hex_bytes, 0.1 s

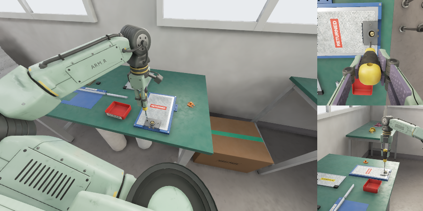R -68 341 353, 0 100 0, -26 0 -97, 31. Base. Head 13 47. Camera 531, 0 73 68, 100 0 0

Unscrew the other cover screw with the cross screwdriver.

7FA80F8007FE7F9577D1C800800800800800
